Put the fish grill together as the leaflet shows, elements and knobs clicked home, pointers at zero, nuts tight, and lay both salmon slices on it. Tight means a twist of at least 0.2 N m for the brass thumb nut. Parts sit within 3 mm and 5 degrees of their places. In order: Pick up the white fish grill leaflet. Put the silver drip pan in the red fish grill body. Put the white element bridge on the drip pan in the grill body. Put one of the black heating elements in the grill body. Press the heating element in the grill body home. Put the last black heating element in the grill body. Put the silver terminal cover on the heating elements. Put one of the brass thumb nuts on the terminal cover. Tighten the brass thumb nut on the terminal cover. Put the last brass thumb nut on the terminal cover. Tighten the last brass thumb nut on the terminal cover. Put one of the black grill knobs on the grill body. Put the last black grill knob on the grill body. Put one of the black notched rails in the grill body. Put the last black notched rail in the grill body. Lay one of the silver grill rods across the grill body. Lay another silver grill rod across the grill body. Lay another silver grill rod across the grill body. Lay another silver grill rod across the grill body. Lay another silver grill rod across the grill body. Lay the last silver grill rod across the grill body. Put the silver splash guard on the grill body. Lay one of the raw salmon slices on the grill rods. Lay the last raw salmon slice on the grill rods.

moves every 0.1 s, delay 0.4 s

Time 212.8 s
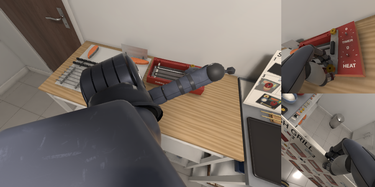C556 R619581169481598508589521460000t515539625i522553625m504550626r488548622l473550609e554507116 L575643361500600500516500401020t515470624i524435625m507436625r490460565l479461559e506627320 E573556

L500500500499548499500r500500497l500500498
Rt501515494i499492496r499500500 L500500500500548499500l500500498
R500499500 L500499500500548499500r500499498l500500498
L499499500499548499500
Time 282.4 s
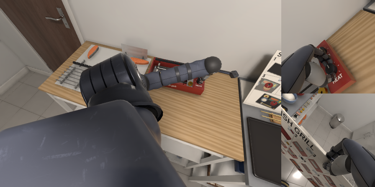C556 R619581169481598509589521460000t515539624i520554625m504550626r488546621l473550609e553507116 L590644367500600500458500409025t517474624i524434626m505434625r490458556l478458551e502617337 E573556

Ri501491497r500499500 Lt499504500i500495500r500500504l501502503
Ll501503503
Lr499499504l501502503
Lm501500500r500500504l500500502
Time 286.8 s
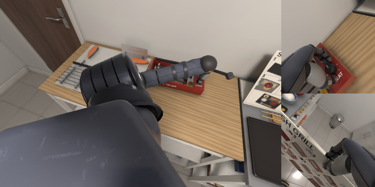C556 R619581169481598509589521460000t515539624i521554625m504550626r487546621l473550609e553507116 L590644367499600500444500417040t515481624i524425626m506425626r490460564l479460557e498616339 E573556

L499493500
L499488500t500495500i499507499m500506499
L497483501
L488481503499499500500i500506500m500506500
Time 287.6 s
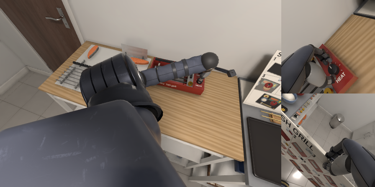C556 R619581169481598509589521460000t515539624i521554625m504550626r487546621l473550609e553507116 L589639367500600500444500417032t515477624i524431625m507430625r490460566l479461559e498615341 E573556

L446503513500498500500t500498500i500501500m500501500l501500500
L447503513500498500500t500494499i500503499m499503499r500500499l500500499
Ri499490495m500496498 L447503513500498500500t501491498i499504499m499504499r500500497l500500497
L446503513500498501500t500502501i500499501m500499501r500500501l500500501
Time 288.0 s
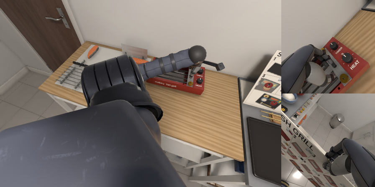C556 R619581169481598509589521460000t515539624i521554625m504550626r487546621l473550609e553507116 L573635371500600500446500416024t515473624i524434625m507434625r490460566l479461559e483612343 E573556

L446503512500497501500i500497501e457492477
L447503513r500500502l500500502
L447503513501498500500
L446503513501498500500m500499500
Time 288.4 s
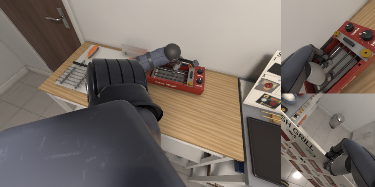C556 R619581169481598509589521460000t515539624i521553625m504550626r487546621l473550609e553507116 L546637377501600500449500414012t516465623i523439624m506438624r490460564l479461557e455608336 E573556

L446503513500498500500
L446504513500498501500
L446504513500497501500
L447503513e485498472
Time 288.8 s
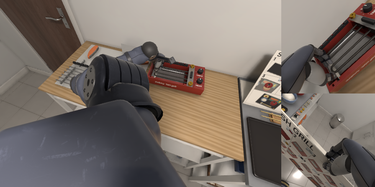C556 R619581169481598509589521460000t515539624i520553625m504550626r487546621l473550609e554507116 L526638382501600501452501413021t515471625i523435625m506435626r490460566l478461560e442606326 E573556

L447503513501498500500e491502473
L446503513501498500500e496506475
L446503513500498500500e498505481
L447504513500498500500e502507486
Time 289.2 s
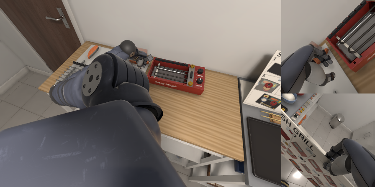C556 R619581169481598509589521460000t515539624i520554625m504550626r487546621l473550609e554507116 L499639389500600501455501411022t515472625i523435625m506435626r490460566l478461560e429602310 E573556

L447504513500498500500e500503490
L447504513500497500500e495496495
L446503513e493492499
L446502513501498500500e501500502
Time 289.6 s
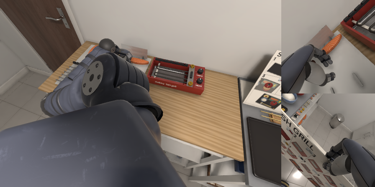C556 R619582169481598509589521460000t515539624i520554625m504550626r487546621l473550609e553507116 L478640394501600501457501410022t515472625i523435625m506435626r490460566l478461560e428603303 E573556

L446502513501498500500e503502506
L447504513500498501500e499496510
L447503513500498501500
L447503513500497500500
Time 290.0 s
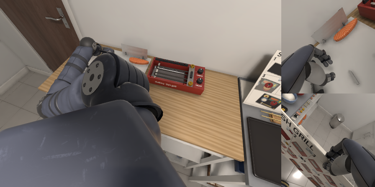C556 R619581169481598509589521460000t515539624i520554625m504550626r487546621l473550609e553507116 L451642400501600501460502408022t515472625i523435625m506435626r490460566l478461560e427603301 E573556

L448503512
L454502511501498501500
L465502509
L479501505
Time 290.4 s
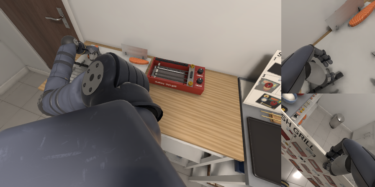C556 R619581169481598509589521460000t515539624i520554625m504550626r487546621l473550609e553507116 L430643405501600502463502407022t515472625i523435625m506435626r490460566l478461560e426601305 E573556

L491500502
hold
hold
hold
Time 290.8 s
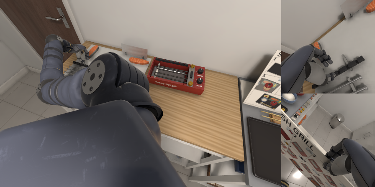C556 R619581169481598509589521460000t515539624i520554625m504550626r487546621l473550609e554507116 L410644410501600502465503406022t515472625i523435625m506435626r490460566l478461560e426595314 E573556

L501510500
L501519500
L501522500
L501520500
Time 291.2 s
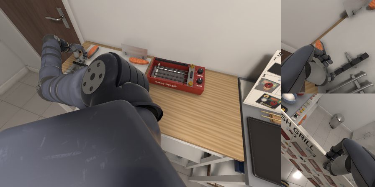C556 R619581169481598509589521460000t515539624i520554625m504550626r487546621l473550609e553507116 L408644410501600502465503406022t515472625i523435625m506435626r490460566l478461560e426595315 E573556

L501516500
L501512500t500494500i500504500m500505500
L500507500500499500500i500505500m500506500
L499503500t500494500i500505500m500506500
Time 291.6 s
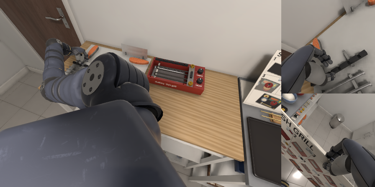C556 R619581169481598508589521460000t515539624i520554625m504550626r487546621l473550609e553507116 L409652410501600502465502406022t515472625i523435625m506435626r490460566l478461560e428598316 E573556

Lt500494500i500505500m500506500
Lt500494500i500505500m500506500
Rt498516494i500491497 Lt500499499i500505500m500501499
Lt500494498i500502499m500503498
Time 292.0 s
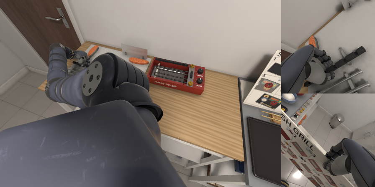C556 R619581169481598509589521460000t515539624i520554625m504550626r487546621l473550609e553507116 L409656410501600502466502406015t515468625i524438625m506438626r490460566l478461560e429599316 E573556

Lt501489496i499503498m499505497r500500498l501500498
Lt501485495i499504498m499506497r500500497
Li499505498r500500497l501500497
L500500500t501487496m500507497r500500497
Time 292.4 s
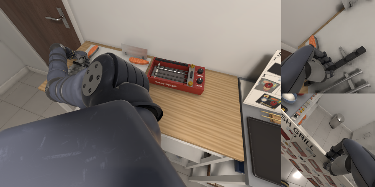C556 R619581169481598509589521460000t515539624i520554625m504550626r487546621l473550609e553507116 L409656410501600502466503406009t515466626i524442626m507442627r490460566l478461560e429599316 E573556

Lt501488496r500500497l501500498
L500496500r500500497l500500498
L500491500
L500484500r500500497l500500498
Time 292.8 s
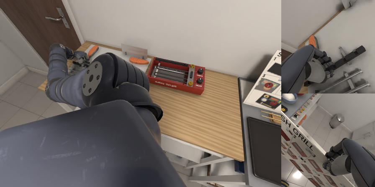C556 R619581169481598509589521460000t515539624i521554625m504550626r487546621l473550609e553507116 L409656410501600502466502406008t515464624i524442625m506442626r490460563l479461557e429599316 E573556

L501478499
L511473496r500499497l500499498
L523472493
L537481489
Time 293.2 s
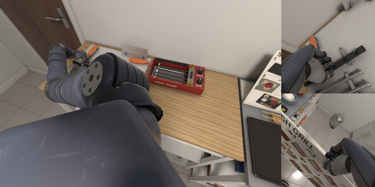C556 R619581169481598508589521460000t515539624i521554625m504550626r487546621l473550609e553507116 L409654410501600502466502406008t515464624i524442625m507442626r490460560l479461555e429598316 E573556

L547491486r499499499l500499499
L551496485
L552497485
L552497485499499499500r500498499l500499499
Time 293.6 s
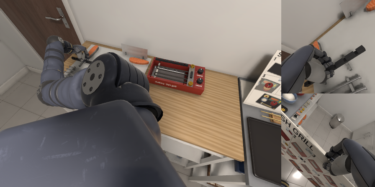C556 R619581169481598508589521460000t515539624i521554625m504550626r487546621l473550609e554507116 L414643409500600503466503406008t515464624i524442625m507442626r490459557l479460552e425597310 E573556

L552497484
L551497484
L552496485500500499500
L552497485
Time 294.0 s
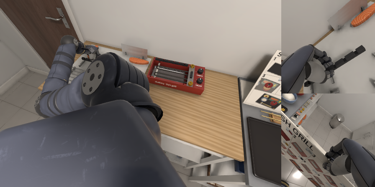C556 R619581169481598508589521460000t515539624i521554625m504550626r487546621l473550609e553507116 L436641402500600503466502406008t515464624i524442625m507442626r490459556l478459552e426602301 E573556

L551497485
L551496485500499500500e516515504
L551496485
L552497485
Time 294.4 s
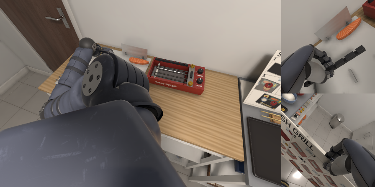C556 R619581169481598508589521460000t515539624i521554625m504550626r487546621l473550609e553507116 L459639395501600502468502405008t515464624i524442625m507442626r490457556l478458551e429607297 E573556

L552497485
L551496485
L551496484
L551496484499499499500
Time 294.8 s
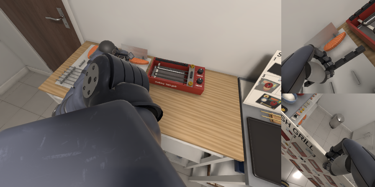C556 R619581169481598508589521460000t515539624i521554625m504550626r487546621l473550609e553507116 L482638389501600503469503405008t515464624i524442625m507442626r490457556l478458551e435613298 E573556

L551496485
L552497485
L552497485
L550499485500500500500
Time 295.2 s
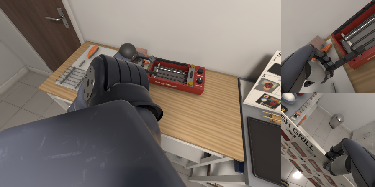C556 R619581169481598508589521460000t515539624i521554625m504550626r487546621l473550609e553507116 L505637382501600503469503405008t515464624i524442625m507442626r490457556l478458551e445619304 E573556

L545503486
L530510491
L514516496
L504512498
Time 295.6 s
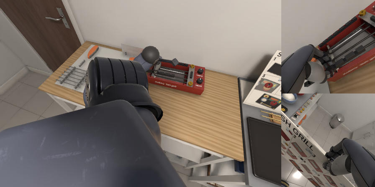C556 R619581169481598508589521460000t515539624i521554625m504550626r487546621l473550609e553507116 L528635375501600502470502405008t515464624i524442625m507442626r490457556l478458551e459624313 E573556

hold
hold
hold
L500504500501500501500
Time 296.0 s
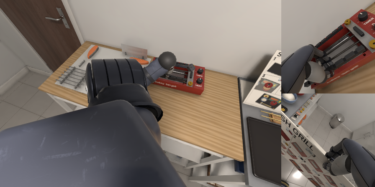C556 R619582169481598508589521460000t515539624i521554625m504550626r487546621l473550609e553507116 L542639371501600502470502405008t516464624i524442625m507442626r490457556l478458551e468627315 E573556

L500508500502501501500
L500508501
L499506501
L499505500
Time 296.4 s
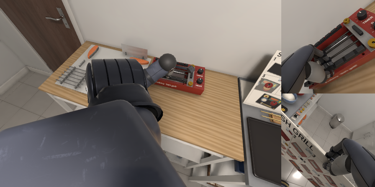C556 R619581169481598509589521460000t515539624i521554625m504550626r487546621l473550609e553507116 L542640371501600502470502405008t516464624i524442625m507442626r490457556l478458551e468627315 E573556

L500504500
L500502500
hold
hold
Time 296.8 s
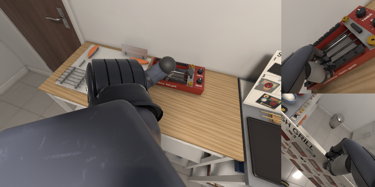C556 R619581169481598509589521460000t515539624i521554625m504550626r487546621l473550609e554507116 L542644371500600504469504405008t515464624i524442625m507442626r490457556l478458551e467627313 E573556

Lt501491497m500505498
Lt500497499i500502499m500502499
L500499500t500501500i500499500m500499500
Lt500502500i500497500m500498500
